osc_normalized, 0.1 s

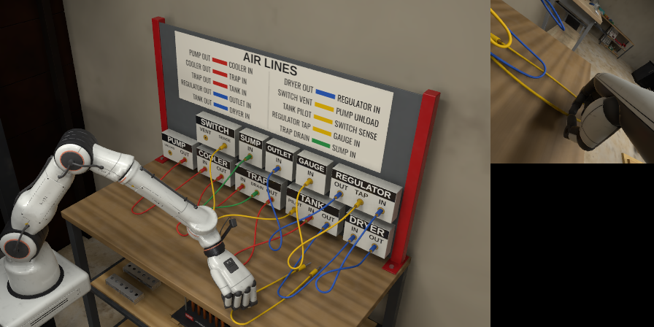R 403 -550 10, 1 0 -100, -12 -99 0, 0, tips 25 56 156, 27 75 158, 9 61 97, -14 57 86, -30 57 77. Base. Camera -508 -1279 1251, 67 52 -53, 62 -79 0

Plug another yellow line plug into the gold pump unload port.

[-0.032, 0.057, 0.030, 0.003, 0.002, -0.015, 1.00, 0.000, 0.000, 0.000, 0.000, 0.000, 0.000, 0.000, -0.001, -0.007, 0.000, 0.001, -0.008, 0.000, 0.002, -0.006, 0.000, 0.000, 0.000]
